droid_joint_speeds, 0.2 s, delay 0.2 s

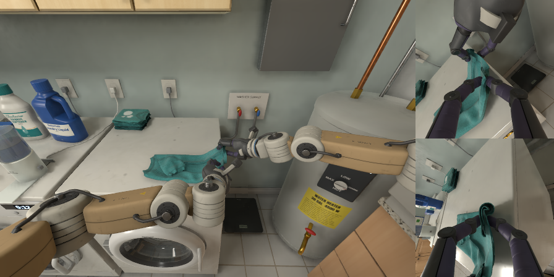R joints 86 32 -99 86 -19 -12 -117, 606 -83 83, 63 58 -52, 0 -67 -74, 0, tips 0 -10 145, 0 7 145. L joints 64 0 -84 94 -8 -81 137, 509 -68 86, 86 -22 -46, -47 -68 -56, 0, tips 0 8 147, 0 -9 148. Torso joints 457. Base. Head -3 36. Camera 114 -6 492, 81 -4 -59, -5 -100 0

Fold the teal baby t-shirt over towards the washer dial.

[0.26, -0.30, -0.02, -0.17, -0.47, -0.02, 0.14, 1.00, 0.000, 0.000, 0.000, 0.000, 0.000, 0.000, -0.16, 0.15, 0.25, 0.21, 0.19, -0.01, 0.14, 1.00, 0.000, 0.000, 0.000, 0.000, 0.000, 0.000, 0.000, 0.000, 0.000, 0.00, 0.00, 0.00]
